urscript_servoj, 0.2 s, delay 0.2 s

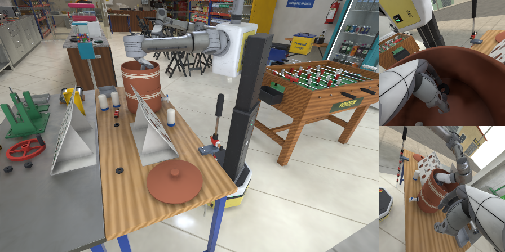R joints 81 32 -55 61 -69 84 119, 645 18 1189, 0 0 -100, -27 96 0, 36, tips 14 25 134, 25 77 136, 6 77 136, -11 43 71. L joints 67 65 -67 106 119 -100 -87, 502 307 1027, -8 24 -97, 85 52 6, 16, tips 16 -27 122, 18 -72 123, 7 -47 75, -11 -44 66. Torso joints 810. Base. Camera -402 1214 1481, 44 -72 -54, -84 -54 4
servoj([1.4129, 0.5592, -0.9535, 1.0733, -1.2083, 1.4666, 2.0788]) # right
rq_move(167) # right
set_thumb([0.014, 0.025, 0.134]) # right
set_index([0.025, 0.077, 0.136]) # right
set_middle([0.006, 0.077, 0.136]) # right
set_ring([-0.011, 0.043, 0.071]) # right
servoj([1.1682, 1.1267, -1.1692, 1.8423, 2.0848, -1.7400, -1.5231]) # left
rq_move(216) # left
set_thumb([0.016, -0.027, 0.122]) # left
set_index([0.018, -0.072, 0.123]) # left
set_middle([0.007, -0.047, 0.075]) # left
set_ring([-0.011, -0.044, 0.066]) # left
set_torso([0.810])
set_base([0.000, 0.000, 0.0000])

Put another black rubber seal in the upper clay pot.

rq_move(166) # right
set_thumb([0.015, 0.025, 0.134]) # right
set_index([0.025, 0.077, 0.135]) # right
servoj([1.1459, 1.1169, -1.1771, 1.8345, 2.0565, -1.7255, -1.5327]) # left
rq_move(253) # left
set_thumb([0.015, -0.031, 0.122]) # left
set_index([0.018, -0.069, 0.123]) # left
set_middle([0.007, -0.047, 0.076]) # left
set_base([0.000, 0.000, -0.0005])
